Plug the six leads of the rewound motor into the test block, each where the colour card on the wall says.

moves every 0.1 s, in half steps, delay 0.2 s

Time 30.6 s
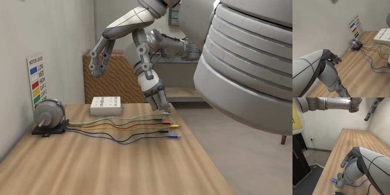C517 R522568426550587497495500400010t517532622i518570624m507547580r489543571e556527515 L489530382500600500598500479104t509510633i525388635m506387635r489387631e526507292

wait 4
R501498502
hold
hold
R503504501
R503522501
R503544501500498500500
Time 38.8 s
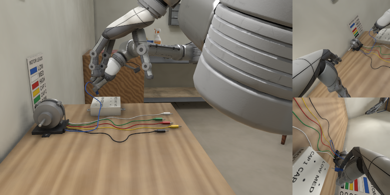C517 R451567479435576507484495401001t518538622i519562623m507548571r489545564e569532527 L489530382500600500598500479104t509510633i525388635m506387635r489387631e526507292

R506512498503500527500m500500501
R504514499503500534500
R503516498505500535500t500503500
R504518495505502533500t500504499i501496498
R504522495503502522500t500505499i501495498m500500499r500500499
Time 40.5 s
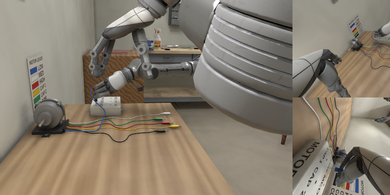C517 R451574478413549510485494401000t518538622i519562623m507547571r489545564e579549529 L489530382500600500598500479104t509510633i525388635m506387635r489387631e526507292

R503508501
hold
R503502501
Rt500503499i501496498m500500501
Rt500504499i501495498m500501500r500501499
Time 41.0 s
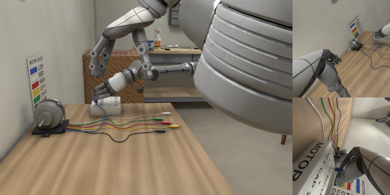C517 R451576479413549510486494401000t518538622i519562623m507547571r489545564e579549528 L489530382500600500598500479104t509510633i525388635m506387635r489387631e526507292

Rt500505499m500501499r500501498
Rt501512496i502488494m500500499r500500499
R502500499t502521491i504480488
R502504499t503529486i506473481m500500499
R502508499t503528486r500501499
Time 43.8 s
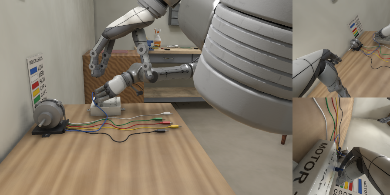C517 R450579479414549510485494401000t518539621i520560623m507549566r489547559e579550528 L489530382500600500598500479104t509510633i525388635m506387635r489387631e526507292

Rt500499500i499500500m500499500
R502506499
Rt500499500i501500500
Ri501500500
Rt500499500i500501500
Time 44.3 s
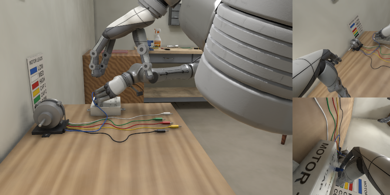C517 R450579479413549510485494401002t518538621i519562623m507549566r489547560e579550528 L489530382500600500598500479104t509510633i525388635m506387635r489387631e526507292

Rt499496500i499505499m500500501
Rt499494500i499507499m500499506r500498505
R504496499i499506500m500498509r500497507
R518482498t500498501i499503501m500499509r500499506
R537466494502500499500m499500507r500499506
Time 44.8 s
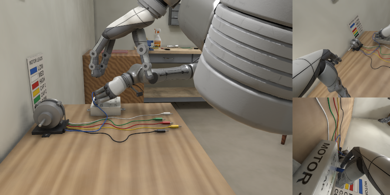C517 R450580479413549510485494401009t517533621i519568623m507548570r489546563e579550528 L489530382500600500598500479104t509510633i525388635m506387635r489387631e526507292

R554458495501498490500m499500505r500499505
R563458496500498478500i500499500
R562466499499496467500
R556476501499494462500
R553484500499494460500
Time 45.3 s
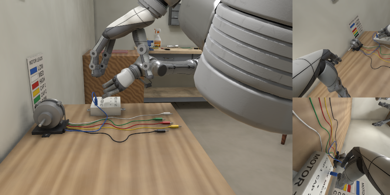C517 R460573478417555510486496401010t517532622i518570624m506547579r489544571e584547533 L489530382500600500598500479104t509510633i525388635m506387635r489387631e526507292

R552486499499494460500
R552484501498496458500
R553486500498496458500
R552488499498494458500
R550492500500494457500
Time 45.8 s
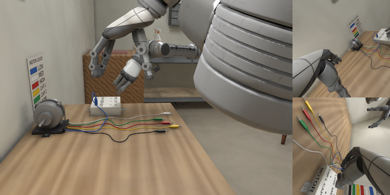C517 R476569478443582506489500401010t517532622i518570624m506546579r489544571e584531539 L489530382500600500598500479104t509510633i525388635m506387635r489387631e526507292

R549496501500494457500
R550500500499496460500
R550504500499496460500
R549508501499494460500
R548512499498494458500
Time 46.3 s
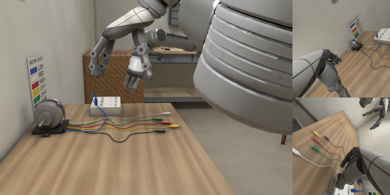C517 R490569478475597503494502400010t517532622i518570624m506546579r489544571e581523538 L489530382500600500598500479104t509510633i525388635m506387635r489387631e526507292

R548516499500496457500
R549520498501496458500
R548522499499494460500
R548524499499494460500
R548526499499496460500
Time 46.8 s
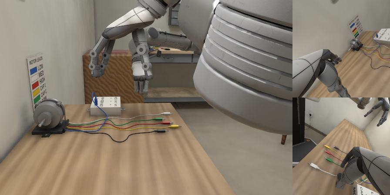C517 R503573478507600503499503400010t517532622i518570624m506546579r489544571e576522536 L489530382500600500598500479104t509510633i525388635m506387635r489387631e526507292

R548530499500496461500e481512482
R548534499499496462500
R542538501500496471500
R534542501500498478500
R522530500499498488500
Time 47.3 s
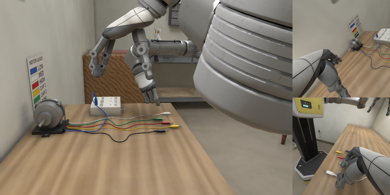C517 R516581478541591502504501400010t517532622i518570624m506546579r489544571e572526532 L489530382500600500598500479104t509510633i525388635m506387635r489387631e526507292

hold
hold
hold
hold
hold
R501500502
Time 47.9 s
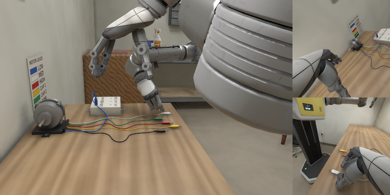C517 R521587478550587503505500400010t517532622i518570624m506546579r489544571e572530531 L489530382500600500598500479104t509510633i525388635m506387635r489387631e526507292

hold
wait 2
R512506499
R520514501
R522518500500502500500
R517518500
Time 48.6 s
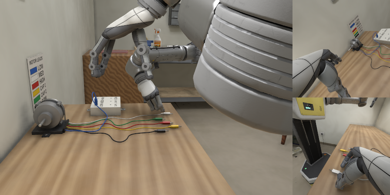C517 R522588478550587503505500400010t517532622i518570624m506546579r489544571e572530531 L489530382500600500598500479104t509510633i525388635m506387635r489387631e526507292

R510520501
R504518499
R502510499
hold
R502504499t500503500i500497500
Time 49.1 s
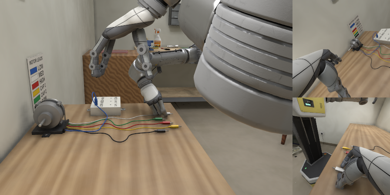C517 R525593479550587502505500400010t517532622i518570623m506546579r489544571e575533532 L489530382500600500598500479104t509510633i525388635m506387635r489387631e526507292

Rt501504500i501496500
Ri500496500
Rt500504501i500496501
Ri500496501
Rt500504501i500496501
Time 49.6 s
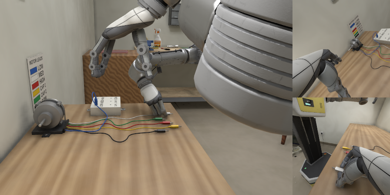C517 R525593478550587502505500400005t517535622i519566623m506547579r489544571e575533532 L489530382500600500598500479104t509510633i525388635m506387635r489387631e526507292

Rt501504500i501495500
Rt500502500i500499500
Rt500502499i500497499
Rt500505498i500495497m500500498r500500497
Rt501507497i501492496m500500496
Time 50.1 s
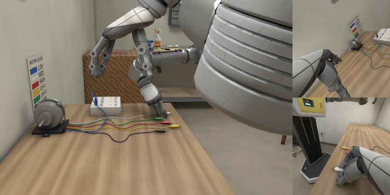C517 R525593478550587502505500400000t518539622i519563624m506547580r489544571e575533532 L489530382500600500598500479104t509510633i525388635m506387635r489387631e526507292

Rt500507498i501493497r500500497
Rt500507498m500500497r500500497
Rt500506499m500500497r500500497
hold
Rm500500497r500501497
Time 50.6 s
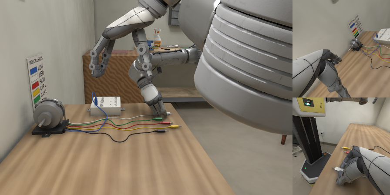C517 R525593479550587502505500400000t518539621i519562623m507547575r489544567e575533532 L489530382500600500598500479104t509510633i525388635m506387635r489387631e526507292

hold
R503488501t500506498m500500497r500501497
R498462501501500502500
R482438502501502509500t500505498i501495498m500501497r500501498e493464504
R458430506500504522500t500503499i501497499e493460504
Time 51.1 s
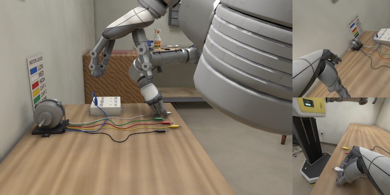C517 R525592479550587502505500400000t518539622i519562623m507547571r489545562e575533532 L489530382500600500598500479104t509510633i525388635m506387635r489387631e526507292

R437436511501506533500t500502500i501498500m500501500r500501500e492462503
R428446512501506538500t500502500i500498499m500500502r500500502
R424450512500506539500t500503499i500496498
R424454512500506539500t500504499
R424456512501506540500t500505498i501495498m500501499r500500499
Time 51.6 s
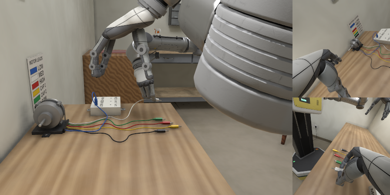C517 R510576481528596502500502400000t518539622i519563624m507548570r489546562e574523534 L489530382500600500598500479104t509510633i525388635m506387635r489387631e526507292

R427462513501506540500t500506498i501494497
R427470513501506540500t500506498m500501498r500501498
R427478513501506540500t500507498i501493497e495496496
R424484512502506542500t500507498e494504494
R424490512502508542500t500507498e493514493
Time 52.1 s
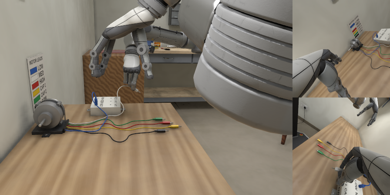C517 R488567485493600501494501400000t518539622i519562623m507549569r489546561e573520534 L489530382500600500598500479104t509510633i525388635m506387635r489387631e526507292

R426498511501508540500e494522492
R426504511501506540500
R426508511501506540500
R424508512502506542500
R432512510502506542500
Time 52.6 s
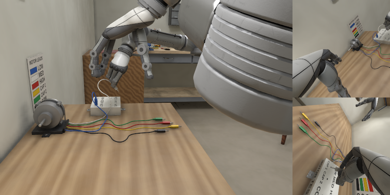C517 R466565488459591504489499401000t518540622i519562623m507549568r489547561e572523532 L489530382500600500598500479104t509510633i525388635m506387635r489387631e526507292

R442514507502506542500t500506498r500500499
R461516502503504541500t500506498
R481518501505504543500t500507498
R498520497506502542500t500507498
R505520497505502540500t500507498
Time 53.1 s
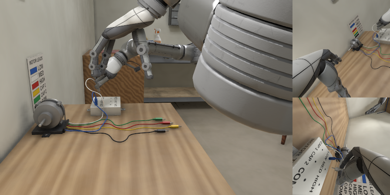C517 R450568491430571508485496401000t518540622i519562623m507549568r489547560e572533530 L489530382500600500598500479104t509510633i525388635m506387635r489387631e526507292

R507522496505502533500t500506498e529542504
R504528495502500521500t500506498e518532498
R503524498501500512500t500505498i501494497
R503514498501500504500t500503499i501496499r500500501
Rt499502499i500497499m500499501r500499502
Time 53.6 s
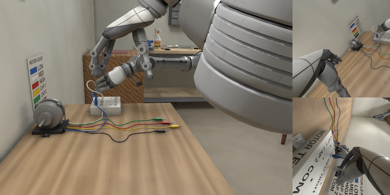C517 R449573490414550511485495401000t518540622i519562623m507549568r489547560e580544532 L489530382500600500598500479104t509510633i525388635m506387635r489387631e526507291

Rt499502499m500499503r500499503
Rt499503499
Rt500503499r500499502
hold
R503498498
hold
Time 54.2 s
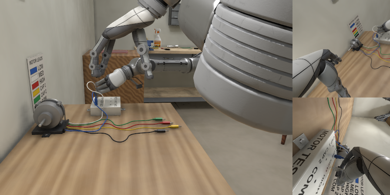C517 R449574490413549511485496401000t518539622i519563624m507548571r489546563e580546531 L489530382500600500598500479104t509510633i525388635m506387635r489387631e526507292

R503498498
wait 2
R502504499
R503510501
R503512501
R503508501
R502504499
hold
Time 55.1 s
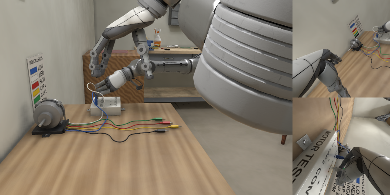C517 R449576490413549511485496401000t518539622i519563624m507548571r489545564e580546531 L489530382500600500598500479104t509510633i525388635m506387635r489387631e526507292

Rt500504499i501496498m500500501
Rt500505499i501495498m501500500r500500499
Rt501508498i502492497
Rt502516494i503485492
Rt503525488i505476485m499500500
